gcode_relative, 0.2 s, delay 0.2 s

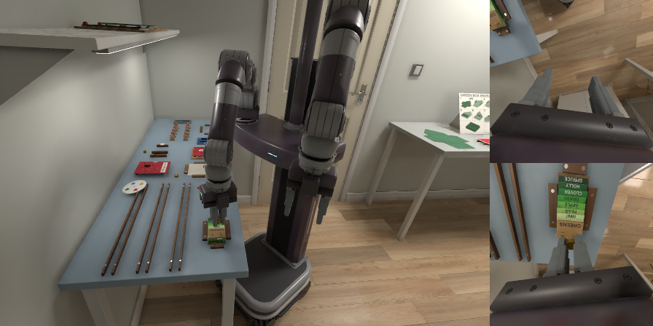R 428 124 83, -1 0 -100, -95 32 0, 14. L 349 349 220, 1 0 -100, -49 87 -1, 62. Base. Camera 765 575 586, -61 -64 -48, -74 67 6

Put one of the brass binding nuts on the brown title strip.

T1 G91 G1 X-1.9 Y0.0 Z0.1 A0.1 B0.0 C16.2 S7.9
